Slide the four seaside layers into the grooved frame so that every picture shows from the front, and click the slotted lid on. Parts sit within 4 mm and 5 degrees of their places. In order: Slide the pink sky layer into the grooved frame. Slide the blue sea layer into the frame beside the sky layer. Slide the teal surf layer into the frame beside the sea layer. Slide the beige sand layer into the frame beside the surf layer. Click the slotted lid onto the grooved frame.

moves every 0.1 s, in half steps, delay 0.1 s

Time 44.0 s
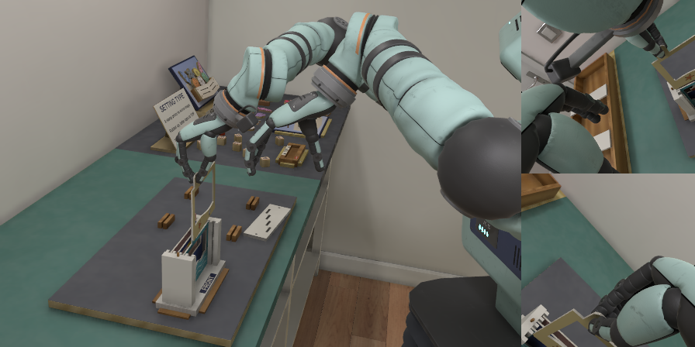C523 R477591454499600500403499524000t513534604i517544604m504545605e534543516 L512574431501600500599499516081t513510603i518411604m503410605e554544364

hold
R502502499498502501500
R502506499499504503500
R502506499499506504500
R502506499499506504500
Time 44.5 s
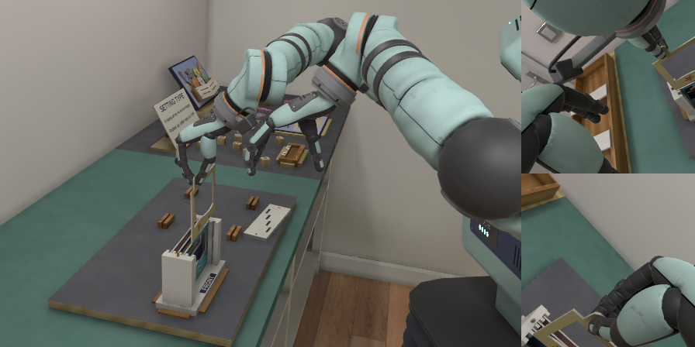C523 R477592454499600499403499525000t513534604i517544604m504545605e534544516 L512574431501600500599499516081t513510603i518411604m503410605e554544364

R502510499
R502516499
R502516499
R502516499
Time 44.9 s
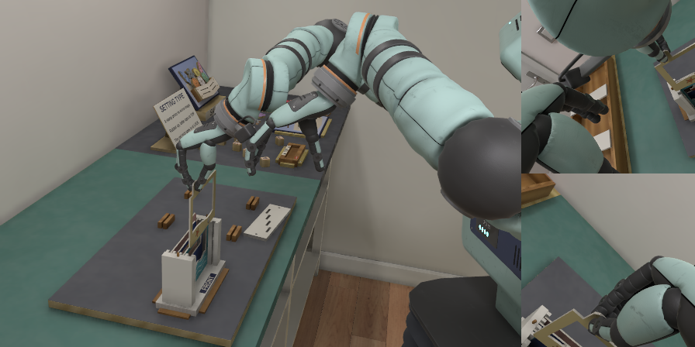C523 R477595454497600499404497528000t513534604i517544604m504545605e534544516 L512574431501600500599499516081t513510603i518411604m503410605e554544364

R504518501
R504516501
R502508499
hold
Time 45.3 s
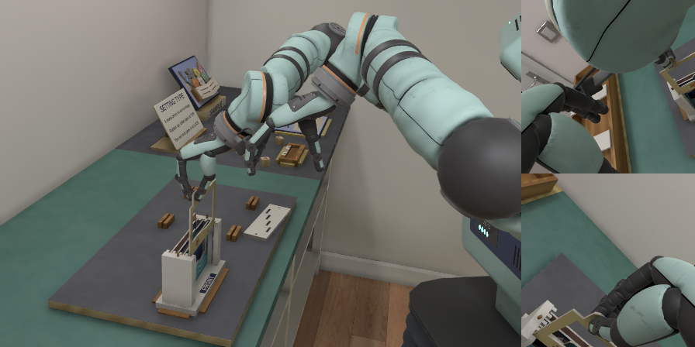C523 R477599454497600499404497528000t513534604i517544604m504545605e533546516 L512574431501600500599499516081t513510603i518411604m503410605e554544364

hold
hold
R504516499
R504536499501500502500
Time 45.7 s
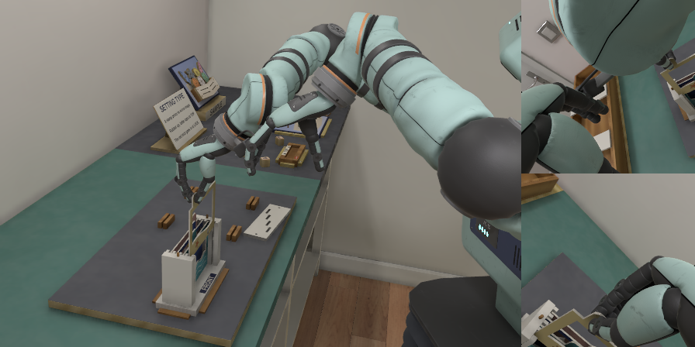C523 R477600454497600499404497528000t513534604i517544604m504545605e533546516 L512574431501600500599499516081t513510603i518411604m503410605e554544364

R504552499
R504560499 Li501496499
R504560501504498505500 Li501492498
R504552501e488524491
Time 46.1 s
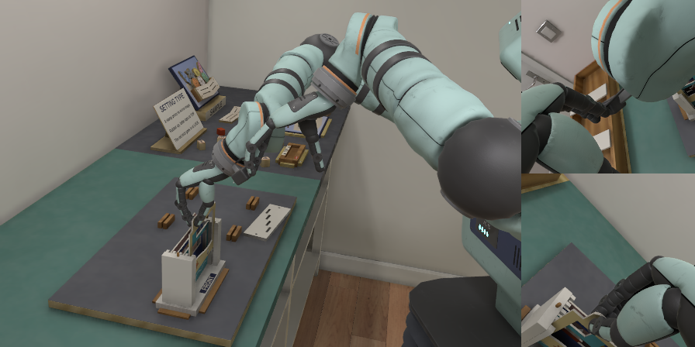C523 R477612454497600499404497528000t513534604i517544604m504545605e530551515 L512574431501600500599499516081t513510603i518413605m503410605e554544364

R504538499e493514492 Li500499500
R504524499499500503500e493514492
R504510499
R503504501
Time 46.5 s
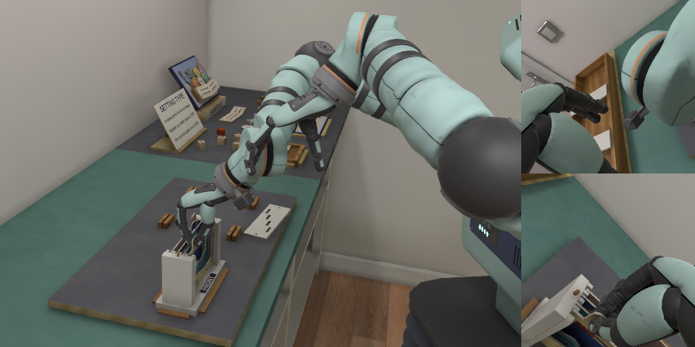C523 R477620453495600500404495527000t513534604i517544604m504545605e529554514 L512574431501600500599499516081t513510603i518411604m503410605e554544364

hold
hold
hold
Rt500501500i501500500m499500500
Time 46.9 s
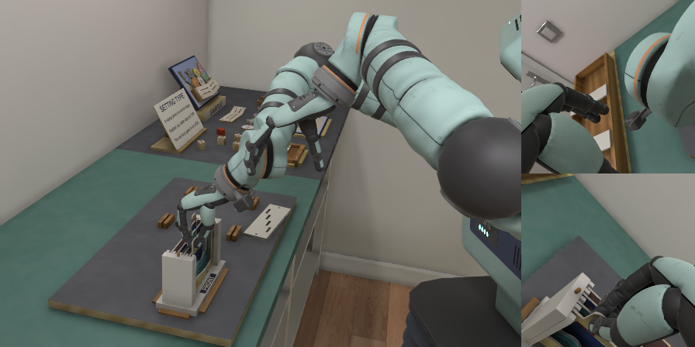C523 R477621454495600500404495527000t513534604i517544604m504545605e529555514 L512574431501600500599499516081t513510603i518412605m503410605e554544364

Rt501500500i500499500m500499500
Rt500499500i500501500m500501500
Rt500499500i499501500m501502500
Rt500498500i500502500m500503500
Rt500498500i500503500m500503500
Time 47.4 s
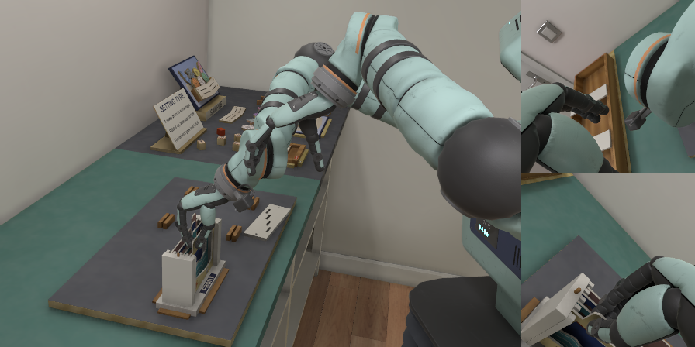C523 R477621454495600500404495527001t513532604i517546605m504546605e529555514 L512574431501600500599499516081t513510603i518412605m503410605e554544364

Rt500492500i500509500m500508500
Rt500486500i500514500m500513500
Rt500482500i501518500m500516500
Rt500480500i501519500m499518500
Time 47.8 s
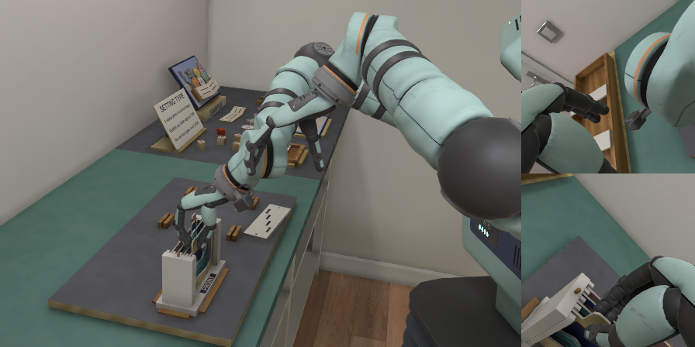C523 R477621454495600500404495527016t513525604i517553605m504554605e529555514 L512574431501600500599499516081t513510603i518412605m503410605e554544364

Rt500480500i501519500m499519500
Rt500481500i500518500m499519500
Ri500513500
hold
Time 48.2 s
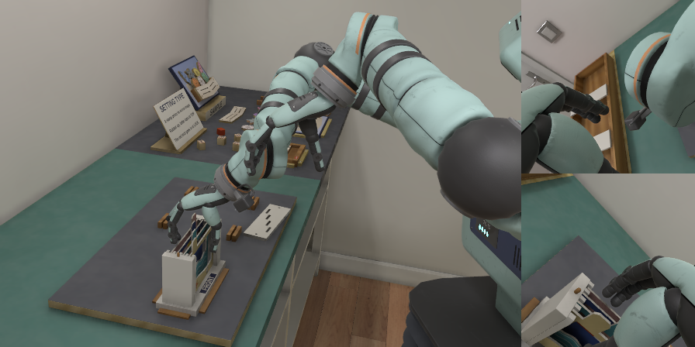C523 R477621454495600500404495527062t513502605i518577605m503577606e529555514 L512574431501600500599499516081t513510603i518412605m503410605e554544364

hold
hold
R502484499
R502464499
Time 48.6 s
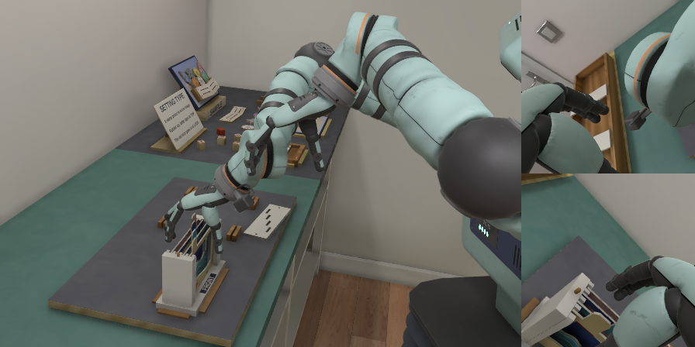C523 R477620454495600500404495527076t513495605i517584605m503584606e529555514 L512574431501600500599499516081t513510603i518412605m503410605e554544364

R509450514
R519442535
R530450559500502500500
R538474580502504499500
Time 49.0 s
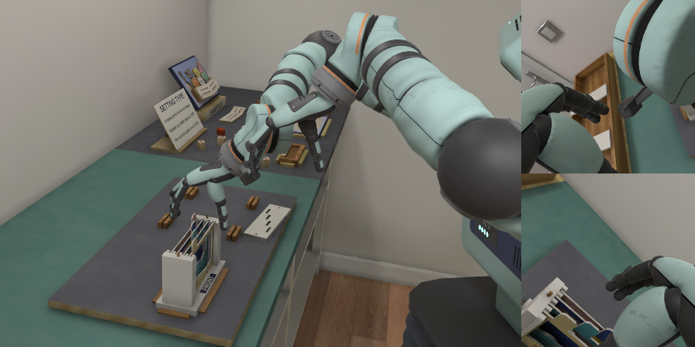C523 R480610459494600499404495527076t513495605i517584605m503584606e532550519 L512574431501600500599499516081t513510603i518412605m503410605e554544364

R542494591501504497500
R543498593501504496500
R543498593
R543498593501504497500
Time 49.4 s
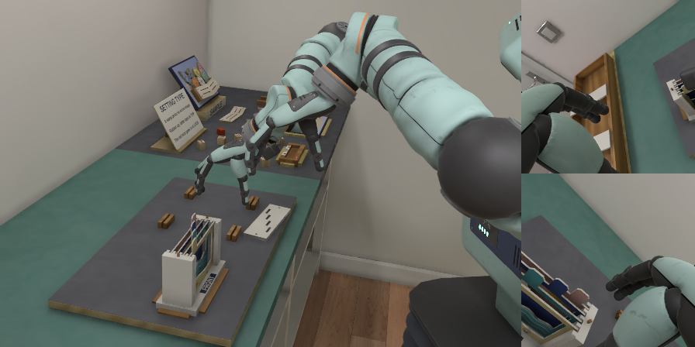C523 R488608479496600500405496530076t513495605i517584605m503584606e541548537 L512574432501600500599499516081t513510603i518412605m503410605e554544364

R543498593501504497500
R543498593501504497500
R544500592501504496500
R542502591501504496500
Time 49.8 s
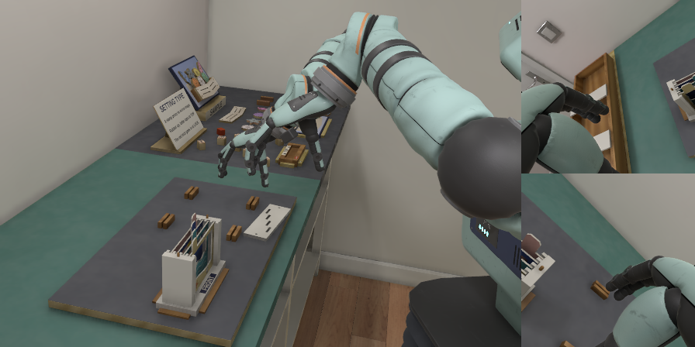C523 R497608499497600499405497532076t513495605i517584605m503584606e555551555 L512574432501600500599499516081t513510603i518412605m503410605e554544364

R541510589501506497500
R541520587503504497500
R538536580503504497500
R534556569501504497500
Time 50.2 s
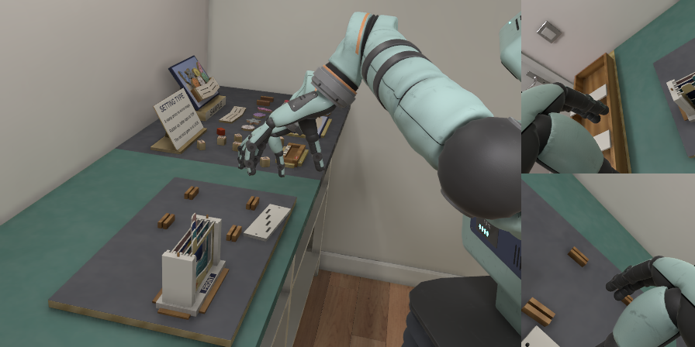C523 R506612519499600500406499535076t513495605i517584605m503584606e574557568 L512574432501600500599499516081t513510603i518412605m503410605e554544364

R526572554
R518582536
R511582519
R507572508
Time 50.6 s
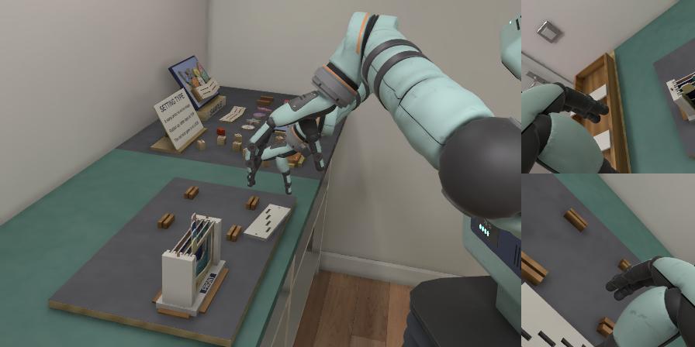C523 R510627530500600500407500536076t513495605i517584605m503584606e584562572 L512574432501600500599499516081t513510603i518412605m503410605e554544364

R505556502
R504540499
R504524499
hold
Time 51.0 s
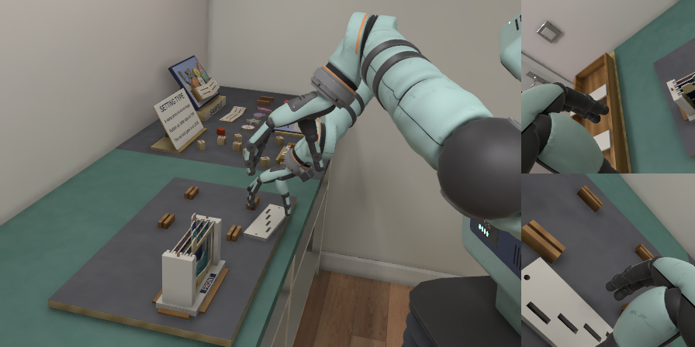C523 R511642531500600500407500536076t513495605i517584605m503584606e579563571 L512574432501600500599499516081t513510603i518412605m503410605e554544364

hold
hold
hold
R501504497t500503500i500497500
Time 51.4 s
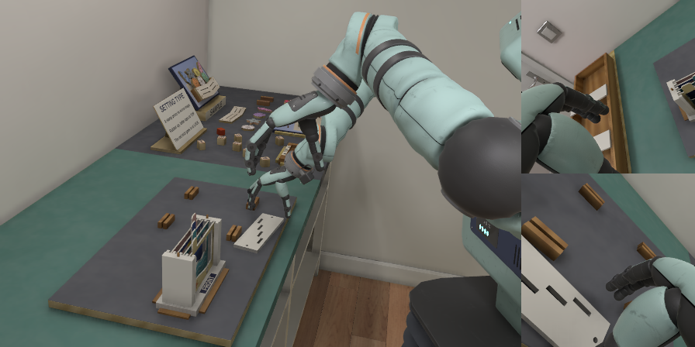C523 R511642531500600500407500536076t513495605i517584605m503584606e578563571 L512574432501600500599499516081t513510603i518412605m503410605e554544364

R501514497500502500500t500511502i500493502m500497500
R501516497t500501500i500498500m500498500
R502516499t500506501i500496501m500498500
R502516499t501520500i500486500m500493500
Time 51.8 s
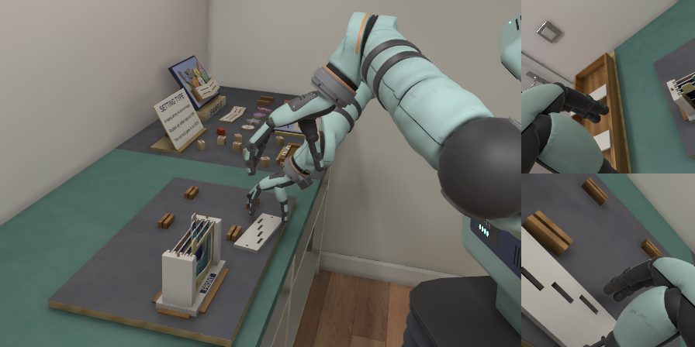C523 R511645531500600500407500537067t513501606i517579606m503582605e576564571 L512574432501600500599499516081t513510603i518412605m503410605e554544364

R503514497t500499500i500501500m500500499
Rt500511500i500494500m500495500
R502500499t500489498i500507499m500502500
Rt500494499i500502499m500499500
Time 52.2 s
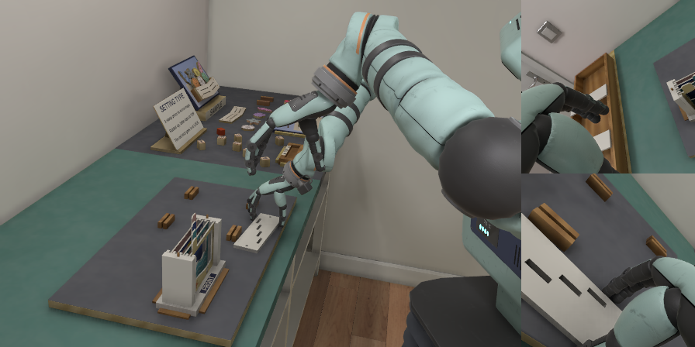C523 R511648531500600500407500537055t513508606i517574607m503578605e574564570 L512574431501600500599499516081t513510603i518412605m503410605e554544364

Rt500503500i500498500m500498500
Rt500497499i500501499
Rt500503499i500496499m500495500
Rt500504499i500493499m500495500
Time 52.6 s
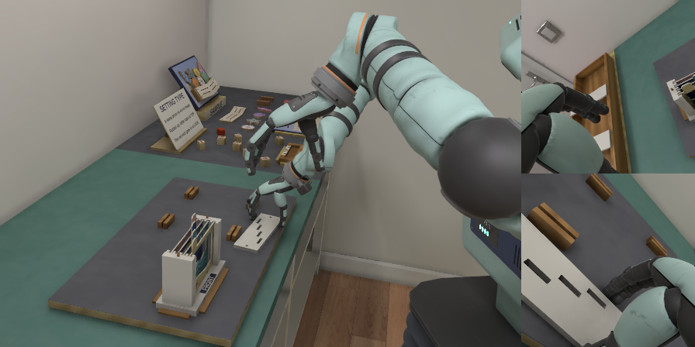C523 R511648531500600500407500537059t513505605i517576606m503577605e574564570 L512574432501600500599499516081t513510603i518412605m503410605e554544364

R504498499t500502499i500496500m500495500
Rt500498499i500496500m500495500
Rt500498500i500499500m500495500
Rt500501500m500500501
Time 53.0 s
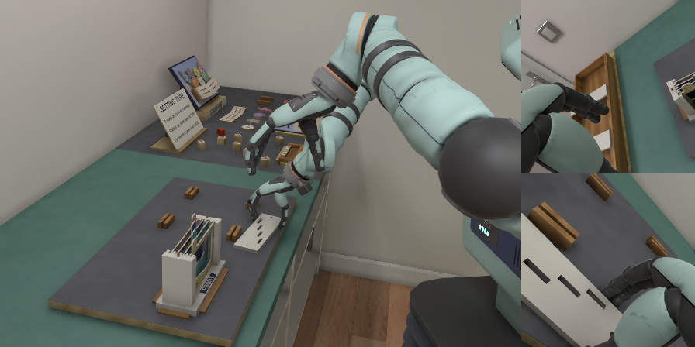C523 R511648531500600500407500537054t513505604i517571605m503573605e574564570 L512574432501600500599499516081t513510603i518412605m503410605e554544364

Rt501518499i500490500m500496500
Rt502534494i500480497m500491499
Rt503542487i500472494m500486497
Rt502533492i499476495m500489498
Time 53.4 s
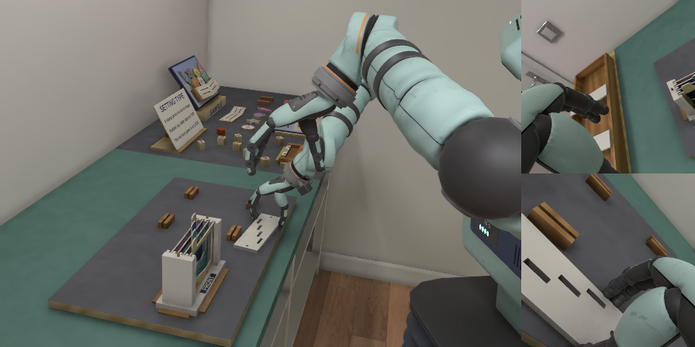C523 R511648531500600500407500537048t513509604i518570605m503571605e574564570 L512574432501600500599499516081t513510603i518412605m503410605e554544364

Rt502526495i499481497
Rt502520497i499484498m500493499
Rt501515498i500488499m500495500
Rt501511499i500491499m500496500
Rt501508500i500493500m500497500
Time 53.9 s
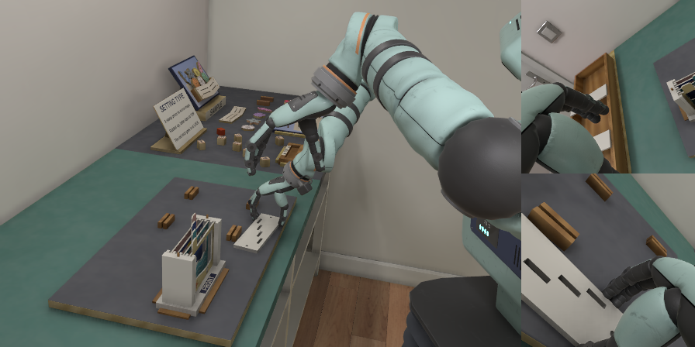C523 R511648531500600500407500537049t513509605i518570605m503571605e574564570 L512574432501600500599499516081t513510603i518412605m503410605e554544364

Rt501506500i500494500m500498500
R502494499t501509500i500492500m500497500
R502478499t501516498i499488499m500495499
R501454497t502527495i499482497m500492498
R499426492t502533492i499479496m500490498
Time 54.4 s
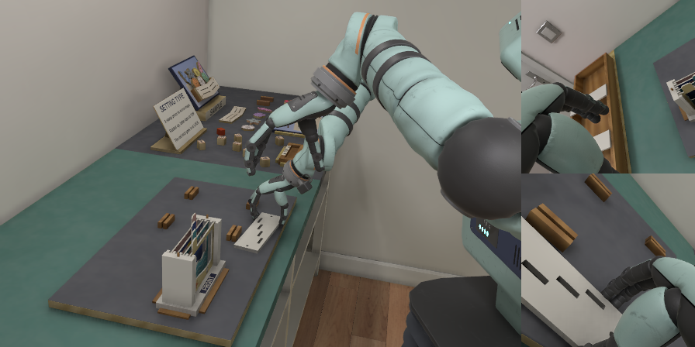C523 R511647531500600500407500537049t513507605i518569606m503570605e575564571 L512574432501600500599499516081t513510603i518412605m503410605e554544364

R496408484t502530493i500480496
R490402474500498500500t501526495i500483497m501492499
R482406462500496500500t501520497i500486498m501494500
R474418448500494500500t500515498i500490499m501496500
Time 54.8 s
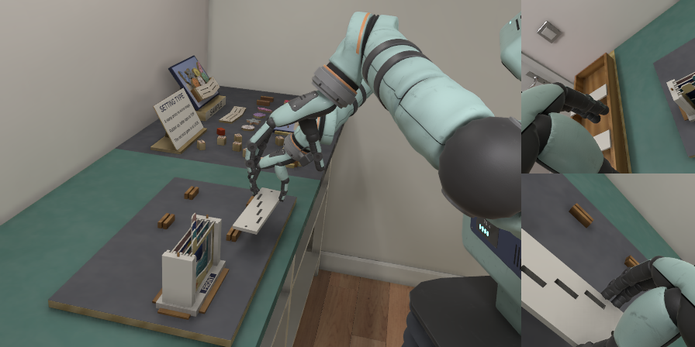C523 R510629528500600500407500537048t513509605i518569605m503570605e581561571 L512574432501600500599499516081t513510603i518412605m503410605e554544364

R467430433500494500500t500511499i500492499m500497500e440472471
R461444423500494500500t500509500i500494500m500498500
R458458415501494502500t501507500i499495500m500499500
R456476410t501509500i499494500m500498500
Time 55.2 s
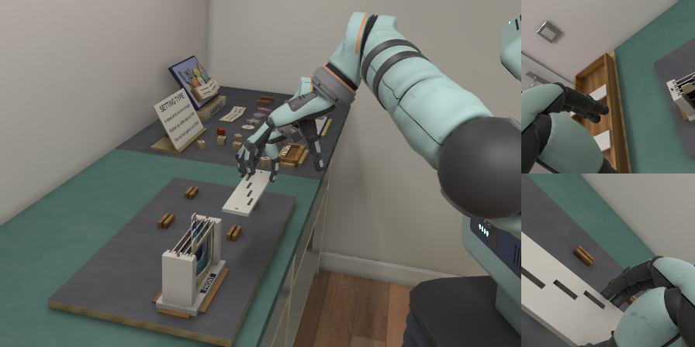C523 R503615516500600500406500533049t513508604i518569605m504570605e569556566 L512574432501600500599499516081t513510603i518412605m503410605e554544364

R456486410500494500500t501516499i499489499m500496500
R456492410498494501500t502525496i500483497m500492499
R454496408499494503500t502531493i500479496m500490498
R456498408499494503500
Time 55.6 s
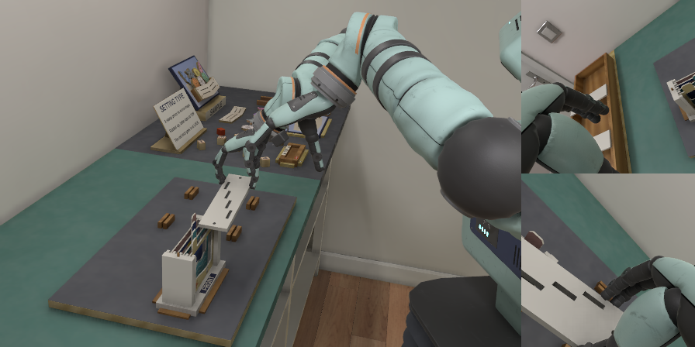C523 R493610497501600501404500529049t513508605i517570606m504571605e551550551 L512574431501600500599499516081t513510603i518412605m503410605e554544364

R456498408498494501500t503525495i499486497
R454504410t505516497i499489498m500494499
R460506419501496502500t504511499i499491499m500496500
R472508440t502508499i500493499m500497499
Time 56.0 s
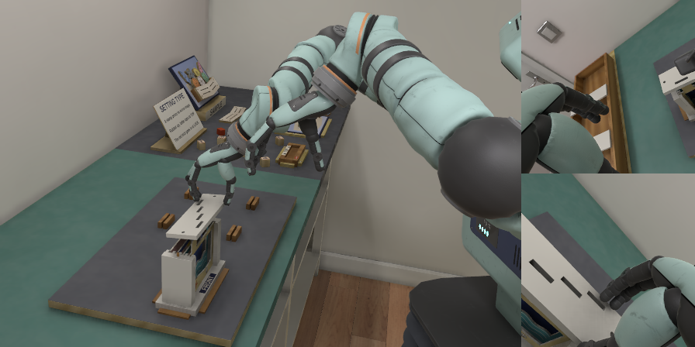C523 R481611474501600500403501525044t512512604i517568605m503569605e538550534 L512574431501600500599499516081t513510603i518412605m503410605e554544364

R482506462t500505500i500495500m500498500
R493502481t500504500i500496500
Rt499504500i500497500m500499500
R502498499498500501500t499503500
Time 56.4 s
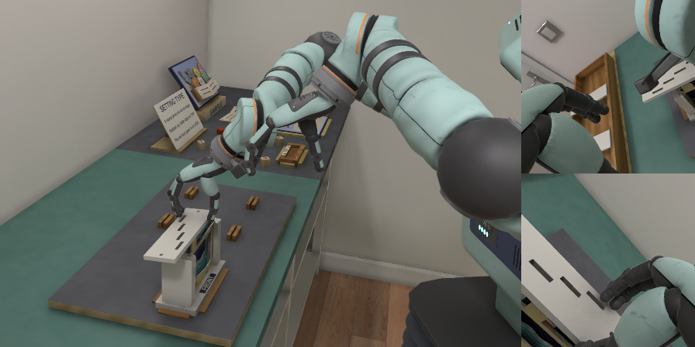C523 R476613465500600501403500524044t514511605i517567606m503570605e533551524 L512574431501600500599499516081t513510603i518412605m503410605e554544364

Rt499501500i500501500
Rt499500500m500498500
hold
R503496501
R505496502499500503500i500501500
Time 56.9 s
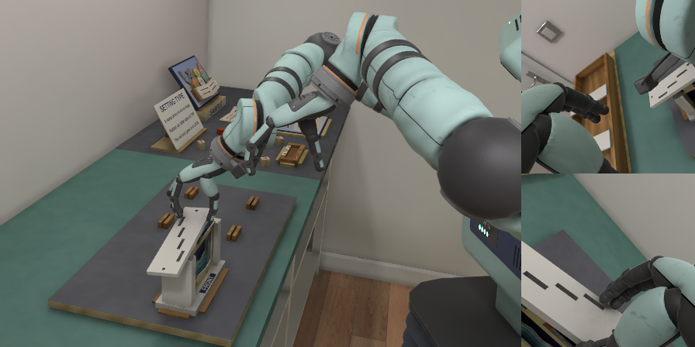C523 R476613465500600500403500524044t513511605i517565605m503570606e533552524 L512574431501600500599499516081t513510603i518412605m503410605e554544364

R506496504
R507496506495498504500
R510498509494498507500
R511498513493498509500
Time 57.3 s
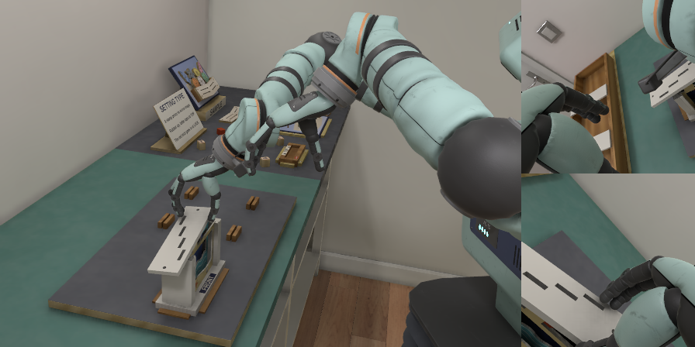C523 R476613465499600499403499524044t513511605i517566605m503570606e534552527 L512574431501600500599499516081t513510603i518412605m503410605e554544364

R512498515493498509500e512500526
R513500517491498510500m500499500
R513500517491498510500
R511502517491498510500
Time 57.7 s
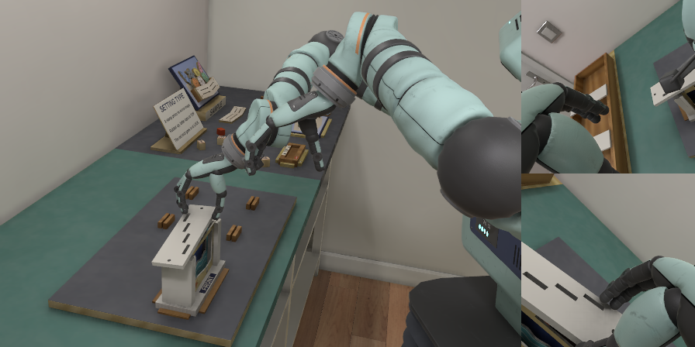C523 R478613469491599492403493522044t513511605i517566605m503570606e536552533 L512574431501600500599499516081t513510603i518412605m503410605e554544364

R510502516489498510500
R510504516489498510500
R507504514491498510500
R507502512493498509500
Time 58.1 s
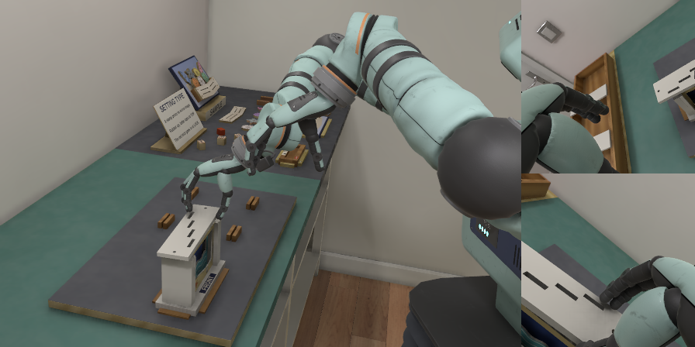C523 R480614472484598485403488522045t513511605i517566605m503570606e540555540 L512574431501600500599499516081t513510603i518412605m503410605e554544364

R508502510494498507500
R505500507497498503500
R503500503499500503500
R503498501499500503500
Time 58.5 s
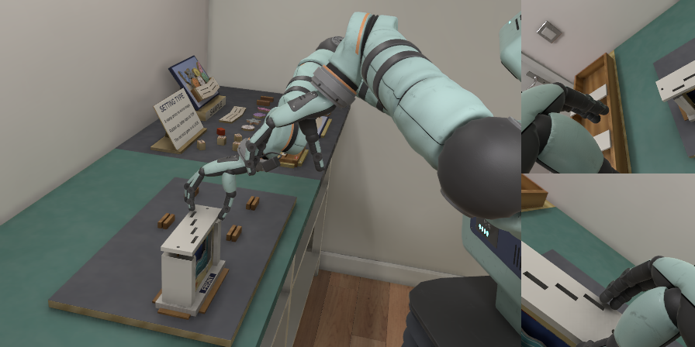C523 R481615475479596479404483521045t513511605i517566605m503570606e542557545 L512574432501600500599499516081t513510603i518412605m503410605e554544364

hold
hold
Rt500500499
R503492497t500500499m500499500
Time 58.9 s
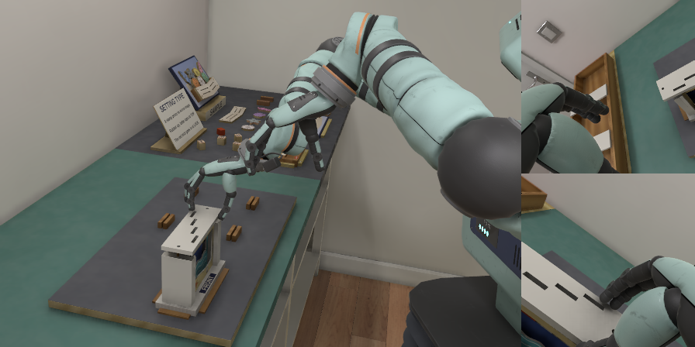C523 R481616475478595478404482521045t513511605i517566605m503570606e542557545 L512574432501600500599499516081t513510603i518412605m503410605e554544364

R500484489503500497500t500499500m500501500
R495478481506502493500t500499501i500502500m500502500
R492484471512502487500t500496501i500506500m500504500
R489492464517504483500t500491500i500511500m500509500
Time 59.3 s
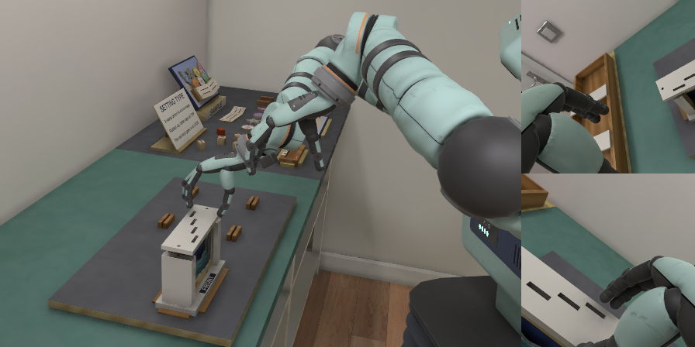C523 R480613472482597482403486521047t513510605i517567605m503571606e541555543 L512574432501600500599499516081t513510603i518412605m503410605e554544364

R487496460519504482500t500488500i500513500m500511500
R490498461519504482500m500507500
R493498464515504484500
R493498469512502487500
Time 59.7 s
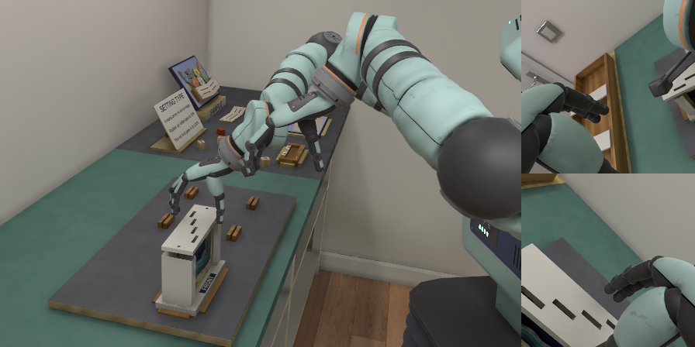C523 R477613465495600496403496523070t513498605i517580606m503581606e534552529 L512574431501600500599499516081t513510603i518412605m503410605e554544364

R495496481
R500496494502500499500
hold
hold
